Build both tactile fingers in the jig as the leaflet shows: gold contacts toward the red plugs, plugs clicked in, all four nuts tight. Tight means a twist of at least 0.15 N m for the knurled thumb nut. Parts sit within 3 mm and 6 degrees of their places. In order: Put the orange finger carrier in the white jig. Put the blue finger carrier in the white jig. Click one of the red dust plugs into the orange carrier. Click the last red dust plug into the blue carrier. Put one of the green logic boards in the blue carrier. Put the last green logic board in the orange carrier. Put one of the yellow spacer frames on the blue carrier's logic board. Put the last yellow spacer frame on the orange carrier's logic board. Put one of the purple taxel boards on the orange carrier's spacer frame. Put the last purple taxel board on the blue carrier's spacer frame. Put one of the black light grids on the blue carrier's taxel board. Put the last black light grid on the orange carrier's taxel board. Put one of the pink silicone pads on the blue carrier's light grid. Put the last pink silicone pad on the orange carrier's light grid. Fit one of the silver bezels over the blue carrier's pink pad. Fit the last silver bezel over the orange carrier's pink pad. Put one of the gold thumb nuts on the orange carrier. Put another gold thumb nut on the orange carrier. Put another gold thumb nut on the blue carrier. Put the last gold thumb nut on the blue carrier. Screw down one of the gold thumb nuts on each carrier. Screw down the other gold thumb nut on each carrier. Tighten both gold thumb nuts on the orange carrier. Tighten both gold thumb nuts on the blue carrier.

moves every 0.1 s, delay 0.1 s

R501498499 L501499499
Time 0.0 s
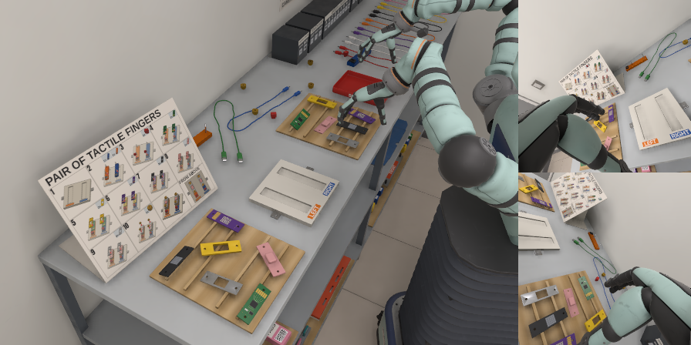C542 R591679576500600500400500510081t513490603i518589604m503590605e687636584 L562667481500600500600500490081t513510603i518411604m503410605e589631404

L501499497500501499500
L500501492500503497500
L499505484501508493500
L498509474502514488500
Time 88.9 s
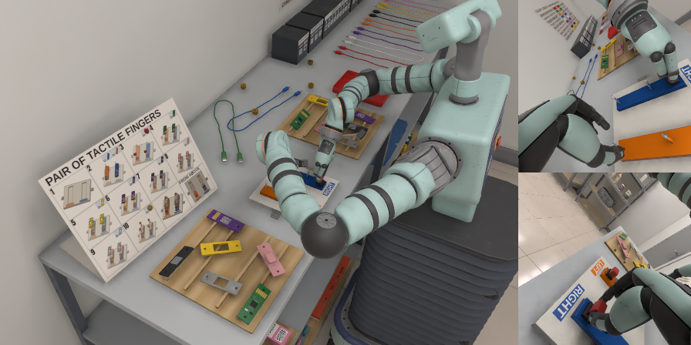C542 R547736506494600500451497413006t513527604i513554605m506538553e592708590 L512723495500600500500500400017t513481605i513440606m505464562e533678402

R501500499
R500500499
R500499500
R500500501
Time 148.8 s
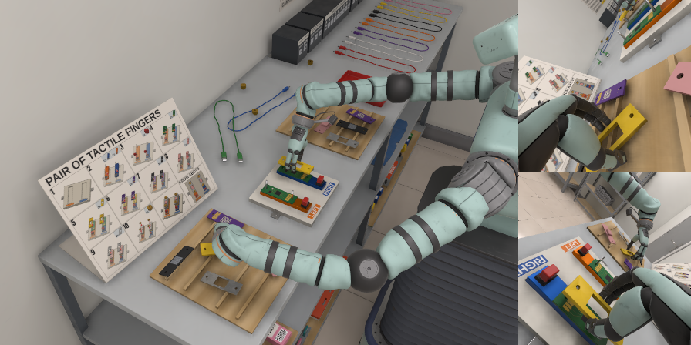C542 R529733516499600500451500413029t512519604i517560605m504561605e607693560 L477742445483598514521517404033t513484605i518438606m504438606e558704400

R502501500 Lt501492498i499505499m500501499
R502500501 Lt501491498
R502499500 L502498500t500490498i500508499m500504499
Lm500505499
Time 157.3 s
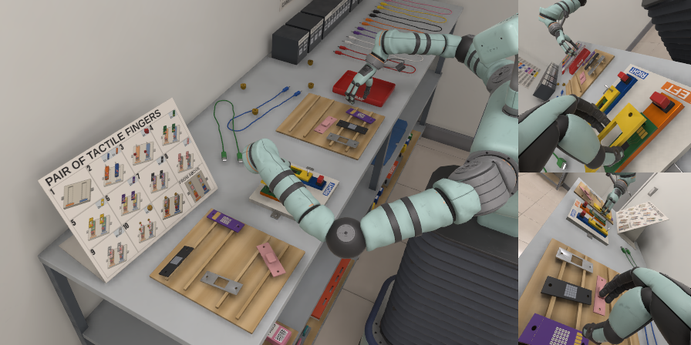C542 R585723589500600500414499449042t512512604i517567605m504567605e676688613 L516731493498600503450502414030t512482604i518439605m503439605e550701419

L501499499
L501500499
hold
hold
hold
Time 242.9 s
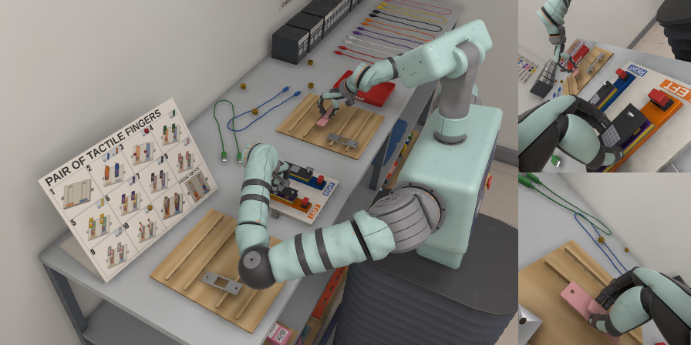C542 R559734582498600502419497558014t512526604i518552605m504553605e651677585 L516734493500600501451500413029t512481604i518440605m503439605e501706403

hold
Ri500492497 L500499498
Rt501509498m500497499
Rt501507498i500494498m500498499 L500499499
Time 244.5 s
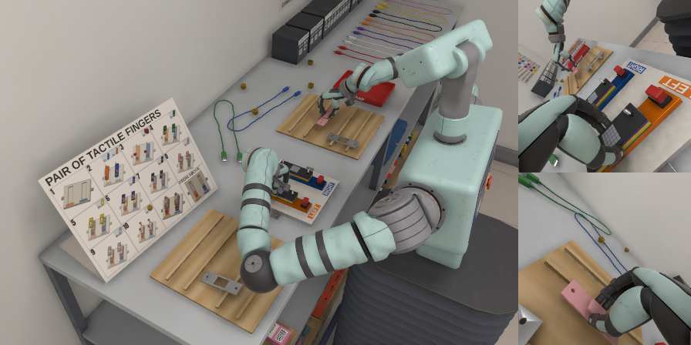C542 R559734582498600502419497558014t513526604i517552605m503553605e651677585 L516737493500600502452502412029t513482604i518440605m503439605e502709402

hold
Rt501510497i500492497m500497499 Lt500489498i499507499m501504499
R500493498500497500500t501509498i500492498 Lt500496500i500502500m500501500
R500487496500492500500t501508498i500493498m500498499 Lt500501500i500499500m500499500
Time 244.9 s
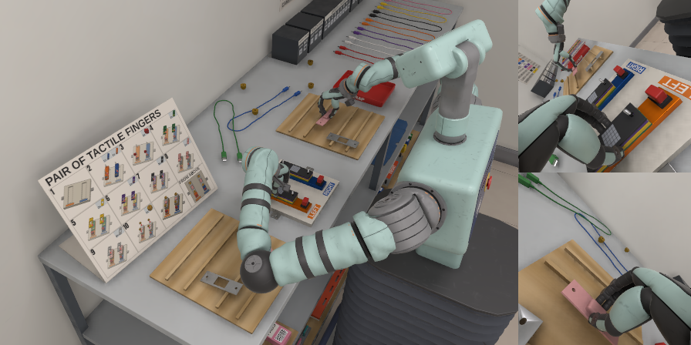C542 R559733582498600502418498557013t513526604i517552605m503552605e651677585 L516737493500600502452502412030t513482604i517440605m504439605e502709402

R497483490500487501500t501507498i500494498 Li500499500
R493483483500484501500t501507498i500495498m500499499 Lt501502500i500498500m500498500
R491487478500483501500t501505499i500496499m500499500 Lt500502500i500498500m500497500
R489493474500482501500 L500497499t500505500i500495500m500495500
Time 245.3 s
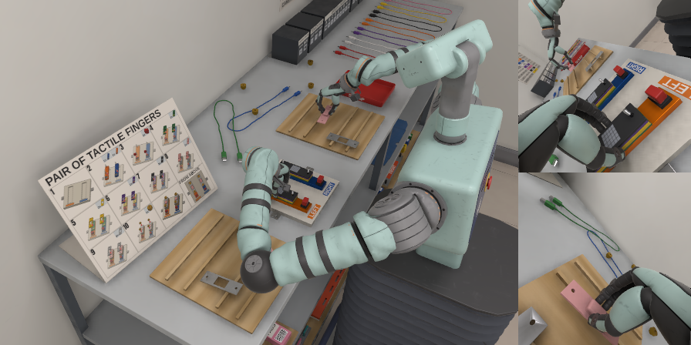C542 R556727576497600501407496537014t513525604i517552605m503553605e651674585 L516737493500600502452502412034t513484605i517438605m503437605e502709402

R489497472500482501500t501509498i500494499 L500489499500501500500t500504500i500496500
R489498472499482501500t501509498i500494498m500498499 L500481496500502500500m500498500
R489499472499482501500t501507498 L498479482500507500500
R488498472500482501500t501505499i500495498 L495482466500513500500
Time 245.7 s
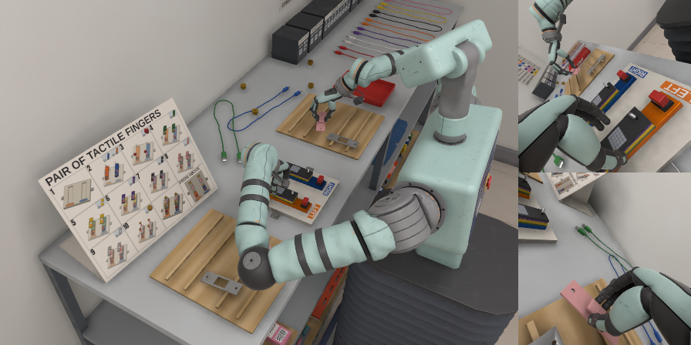C542 R551727564495600500401495510015t513525604i518552605m503553605e646679586 L515731490500600502447502415042t513488605i517434605m503433605e501704400

R488498472500482501500t500504499i500496499m500499500 L493489456500515499500e503493469
R488499472499482501500 L493496451500516499500
R488498472499482501500t501506499 L492499449500516499500
R489498473500482500500 L492499449499516499500
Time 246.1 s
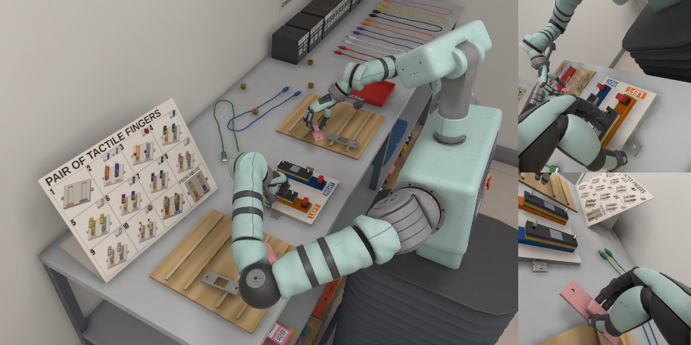C542 R545727552494600498402494482016t513525605i518552605m503553606e638686587 L511728470501600503429503429042t513488605i517434605m503433605e503701384

R489499473500482500500t501505499 L492499450499517499500
R489499473499482501500t500504499i499496499 L492500450499517499500
R489499473499482501500t500503499i499497499 L493504452499516499500
R489499473499482501500 L494509456499514500500
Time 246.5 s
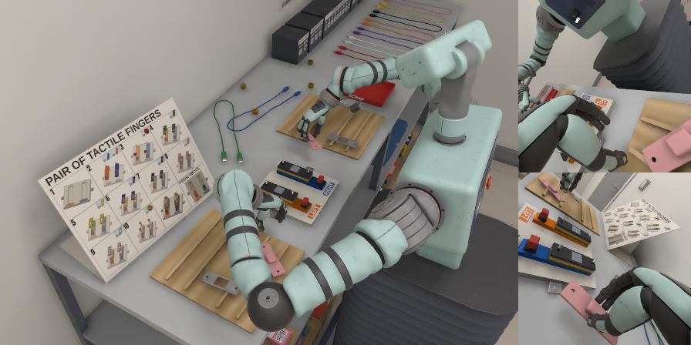C542 R540727540495600496411494456016t513524605i518552606m503553606e627691586 L508729449502600503414503449042t513488605i517434605m503433605e508695370

R488498473499482501500i500498499 L496514470499512500500
R489498473499482500500i500497499 L498516484499509499500
R489499474499483500500t501507498i500496499 L500510494
R489499474499483501500t501509498i500495499m500498499
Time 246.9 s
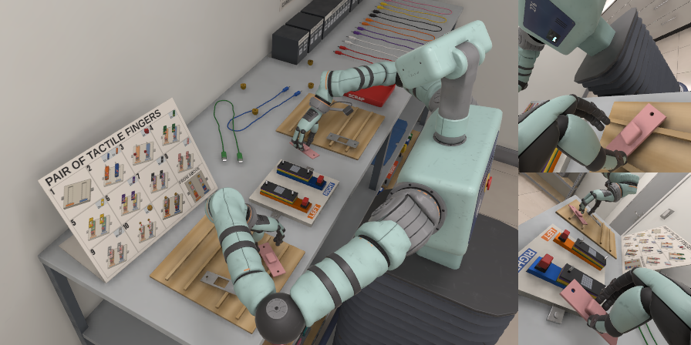C542 R534727528496600493426493433016t513524605i517552605m503553606e614695584 L506735440504600502408504460042t513488605i517434605m503433605e511695366

R489498474499482501500t501510497i500494498
R490498475499483500500t501510498i500493498m500497499
R492498480499487500500
R495499486500491501500
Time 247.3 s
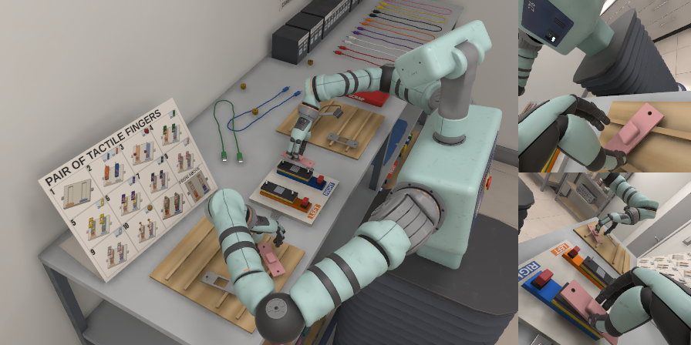C542 R529727518498600491445492417015t513525605i518552605m503553606e602698579 L506735440503600501408504460042t513488605i517434605m503434605e511695367

R498499493500495501500t501508498
Rt501506498i500495498m501498499
Rt500505499i500496499
Rt500504499i500497499m500499499
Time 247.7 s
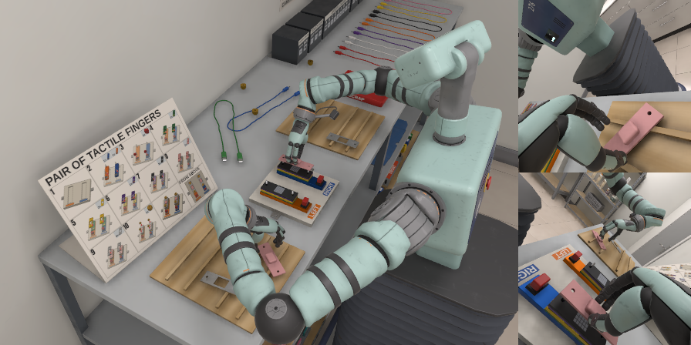C542 R528727516498600491449491415015t513525605i518552605m504553605e600699578 L506735440503600501408504460042t513488605i517434605m503433605e511695366

Rt500505499m500499500
Rt501507499i499496499
Rt501508498
R501498501t501507498m500498499 L501499501
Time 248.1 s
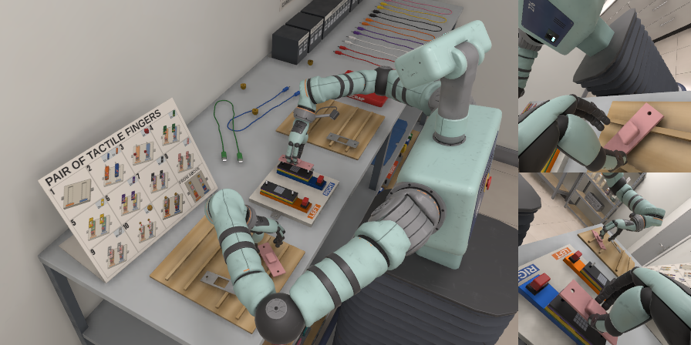C542 R528727516497600491449491415016t513525605i518552605m504553606e600699578 L506735440503600501408504460042t513488605i517434605m503433605e511695366

Rt501505499
Rt501504499i500496499 L501498500
R501499500m500499500
hold
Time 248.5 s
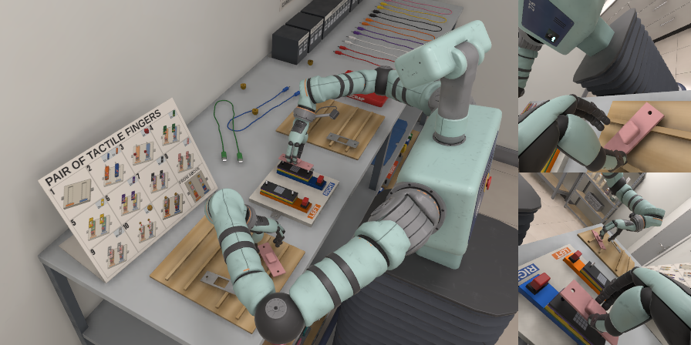C542 R528727516497600491448491415016t513524605i518552605m504553605e600699578 L506735440503600501408504460042t513488605i517434605m503433605e511695367

R501500499502500500500t500504499 L502502500500500501500t500498500i500501500m500501500
R501502499505500501500 L502508501
R501503498505500502500i500497499 L502512502500499500500
R501503499 L502512502500499501500
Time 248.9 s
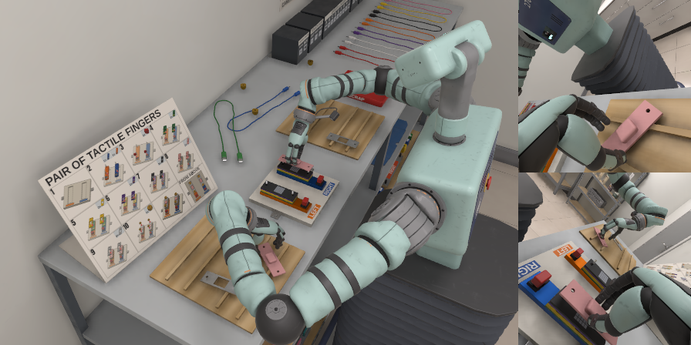C542 R528729516496600496449495414016t513524605i518552605m503553606e599698578 L506738441503600501409503460040t513486605i517435605m503434605e511697367

R502502500 L502509501500499501500
R502501501 L502506501
Rt501506499i500496499m500498499 L501503500
R502499499 L501500500
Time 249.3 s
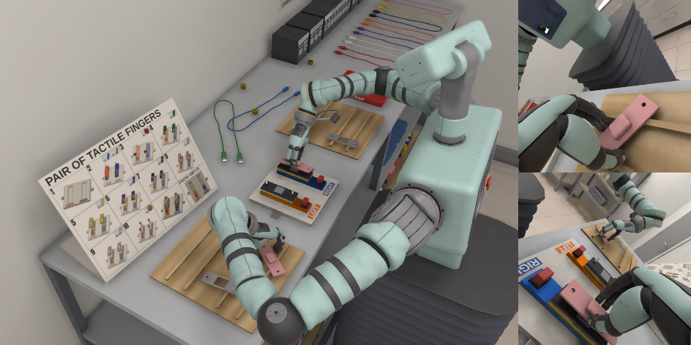C542 R528730516496600497449495414016t513524605i518553605m503554606e600699578 L507742441502600501409503459039t513486605i517435605m503434605e512700367

Rt501507498
R500499499t501506498 Lt499501500
Rt501505499
R500498501t501506499
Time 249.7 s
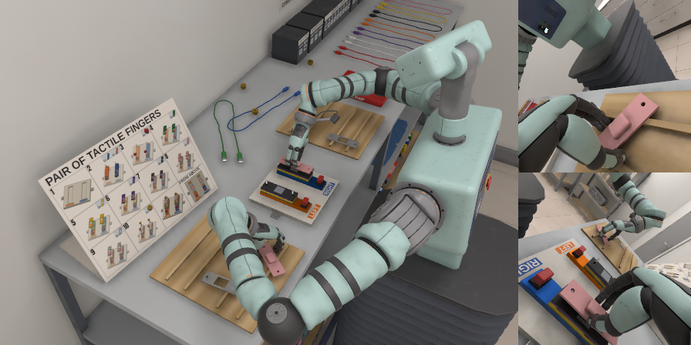C542 R528730516496600497449495414016t513524604i518552605m503553606e600699578 L507742441502600501409503459039t513486605i517435605m503434605e512700367

R500499501t501510498i499494498m500497499
R501500500
Rt500508498
R502499500t500507498i500495499m500498499 Lt499501500
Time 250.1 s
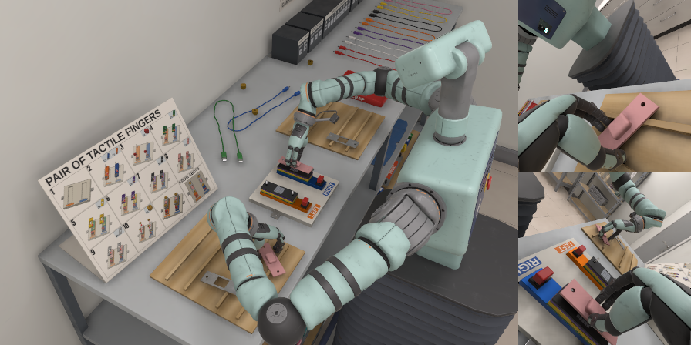C542 R528730516496600497449495414015t513525605i518552605m503553606e600699578 L507742441502600501409503459039t513486605i517435605m503434605e512700367

Rt501505498i500496499
Rt501504499
Ri500497499m500499500
R501500500501501500500t501508498i500495498m500498499 Lt499495500i500505500m500505500
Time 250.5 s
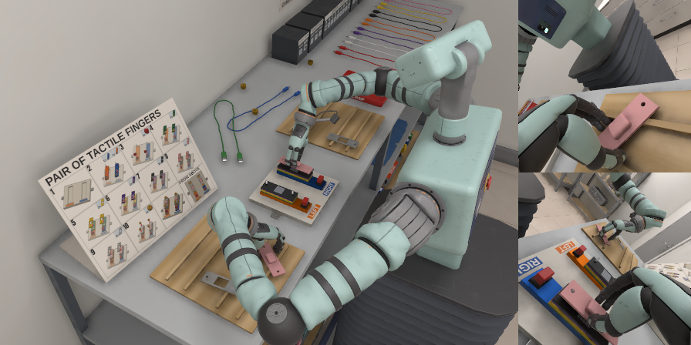C542 R528730516496600497449495414016t513524605i518552605m503553605e600699578 L507742441502600501409503459039t513486605i517435605m503434605e512700367

R501502500t501510497i499494498 L500498500
R501502500501501501500m500497499 Li500505500m500505500
R501502500t501511497i499493498 Lt500499500i500501500m500501500
R501502500t501513497i500492498m500496499 L501498500t501494499i500503499m500501499
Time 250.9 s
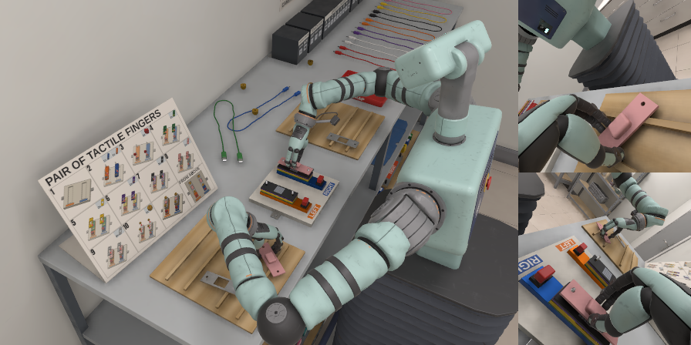C542 R528731516495600498447496415015t513525604i517552605m503553605e600700578 L506742441502600501409503459032t512483605i517439605m503439605e512700367

R501502500t501513496i500491497 Lt501488498i500507499m500503499
Lt501485497i500509498m500504499
R500500501t501510498i500493498
Rt501508498i500494498m500497499 L501498500t501486497i500510498m500506499
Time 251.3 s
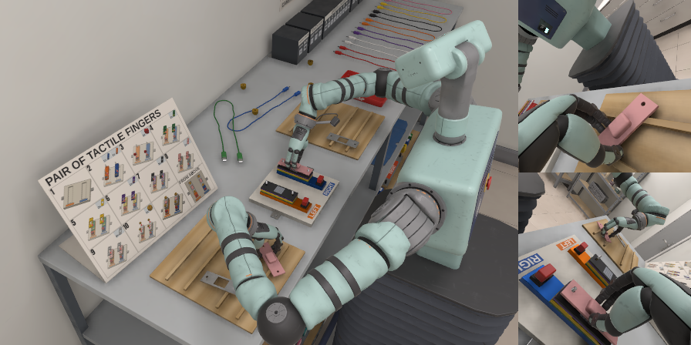C542 R528732516495600498447496415013t513526604i518551605m503553605e600700578 L506742441502600501409503459027t513480604i518440605m503439605e512699367

R502500499t501507499i499495499 L501497500i500511498m500506499
R503500499t500505499i499496499m500498499 L501493500m500506499
R503500501t501504499i499497499m500499499 L501489500t501487497
R501501501t501503499 L501485500
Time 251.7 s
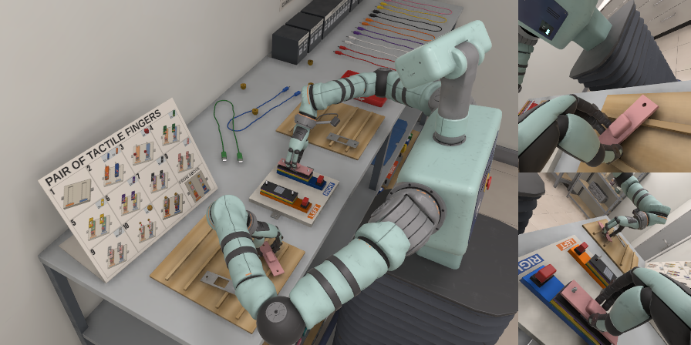C542 R528732516495600498447496415014t512526605i517552605m503553605e600700578 L506740441502600501409503459024t513479604i518443605m503442605e511698367

R499501499t501502499i500497499 L501480500t501490497i499505498m500502499e497492501
R500500498t501503499m500499500 L501482500t501493498i499503499e497494502
R501500500t501508498i500496499m500498500 L502490500t500496499i500502500m500501500
R502500501t502513496i500493498m500497499 L501497500i500503500
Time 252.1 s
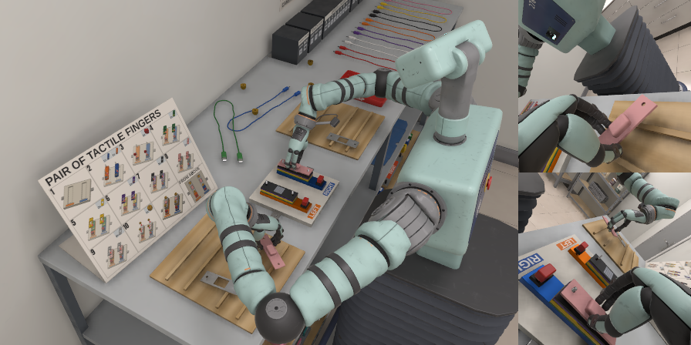C542 R528733516495600498447496415016t513524604i518552605m503553605e600700578 L506733441502600501409502459024t513479604i517442605m503442605e510695367

Rt502515496i500492498m501496499 Lt501492498i500506498m500503499
Rt501513496 Li500506498
Rt501511497 Lm500504499
Rt501509498i499493498 Lt501490498i500507499
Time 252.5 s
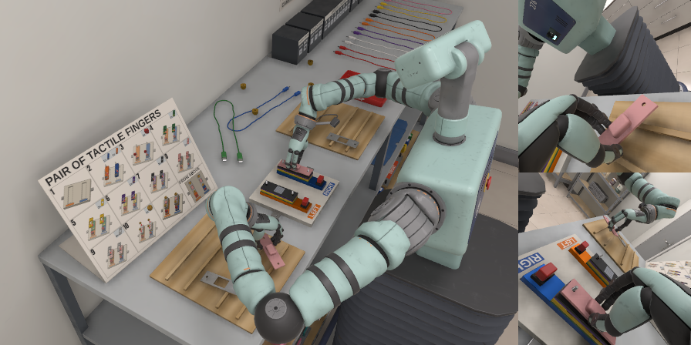C542 R528733516495600498447496415014t513526604i518552606m504553606e600700578 L506733441502600501409503459025t513479604i518442605m503442605e510695367

Rt501507498i499494498m500497499 L501498500t501487497i499509498m500505499
R501499500t501505499i500496499m500498499 L501497501t501486497
R501500500t500502500i500499500m500499500 L502490505499497500500t500488497i499508498m500504499
Rt500501500i501500500m500501500 L503483513499493500500t500490498i500506499m501503499
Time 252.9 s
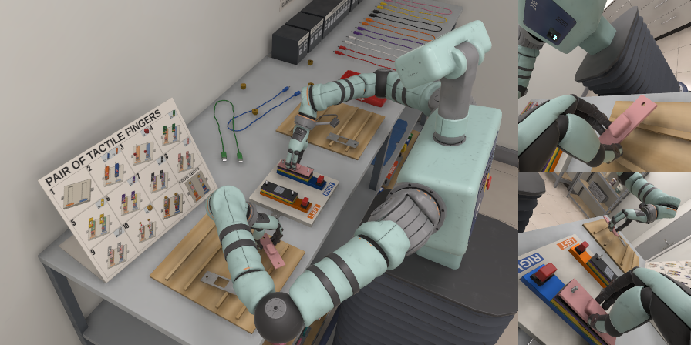C542 R528733516495600498447496415017t513524605i518552606m504553606e600700578 L506732442502600501410502457023t513478604i517443605m503442605e510694367

R501500501t500501500i500501500m500501500 L504485529500488500500t500493498i500505499m501502499
R501500501t500500499i500502499m500502499 L505492545500485500500t500495499i500504500m500501500
Rt500499499i500502499m500502499 L505496553499484500500t500497500i500503500
R501497500t500496499i500507499m500506499 L505498555499483500500i500502500
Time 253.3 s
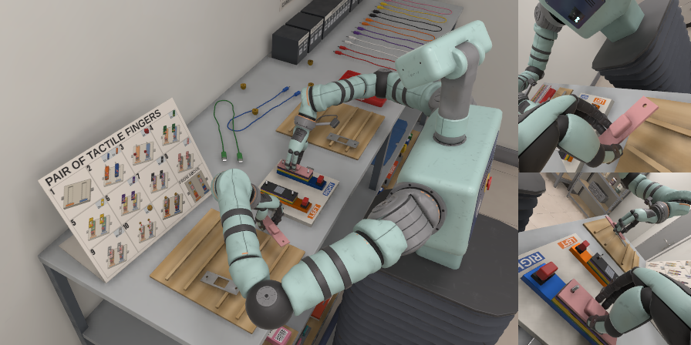C542 R528733516495600498447496415021t513522604i518555605m504556605e600701578 L508728459502600499420502440025t512479604i517442606m503442605e504697379

R502489501t500489500i500512500m500511500e499498500 L505499555500483500500t500497500m500501500
R506482504t500489500m500510500 L506498554500483500500t500497499i500501499
R518485516t500493500 L506498554500483500500t500497499
R531493529500499499500 L506499551501484501500t500498499e496509542
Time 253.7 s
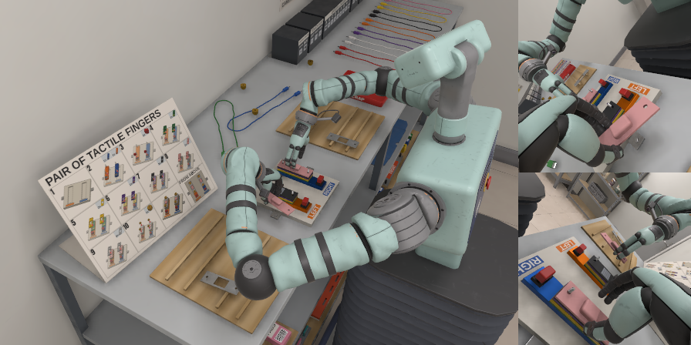C542 R531728519495600499447496415041t513512604i518566605m504566605e604698580 L510728483504600498438501421027t512481605i517441605m503441605e500700397

R537497536 L506501541501487501500t500497500
R539498538500499499500 L505503528501491500500t501492498i500504499m500502499
R538499537500499498500 L502502513501495500500t501488498i500507499m500503499
R537499537500499498500 Lt501486497i500508499m500504499
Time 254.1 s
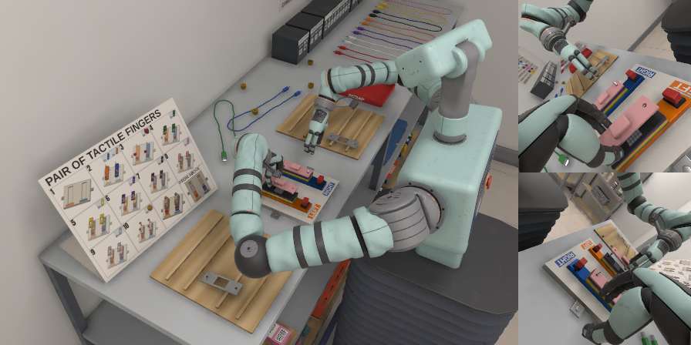C542 R548728536496600498448496414043t513512604i518567605m504567605e625692586 L511729496504600499450501414026t512480604i518442605m503441605e499702407

R537499537 Li500508498
R538500536500499498500 L501499499t501489497
R537503536 Lt501492498i500506498m500503499
R534507533501499498500 Lt501495499i500504499
